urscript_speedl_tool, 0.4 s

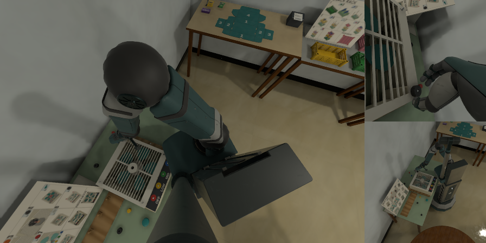R -337 685 166, -9 95 29, -96 0 -28, 38, tips 15 20 124, 24 73 125, 6 73 125. Base. Camera 1573, 0 93 36, 100 0 0

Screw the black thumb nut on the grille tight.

speedl(in_tool([0.004, 0.001, 0.010, 0.00, -0.01, -0.01]), a=5)
rq_move(152)
set_thumb([0.000, 0.000, 0.000])
set_index([0.000, 0.000, 0.000])
set_middle([0.000, 0.000, 0.000])
set_base([0.000, 0.000, 0.000])
